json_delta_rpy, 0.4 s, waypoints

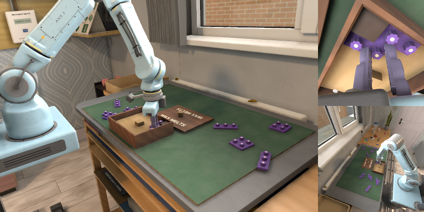R 435 -213 51, 0 0 -100, -70 -72 0, 17. Base. Camera 17 -918 431, 49 79 -37, 83 -55 -8

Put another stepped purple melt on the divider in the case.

{"arm": {"position": {"x": -0.7, "y": 0.7, "z": 5.8}, "rotation": {"roll": 0.0, "pitch": -0.1, "yaw": 0.0}, "grip": 0.38}, "base": {"forward": 0.0, "left": -0.2, "turn_left": 0.0}}
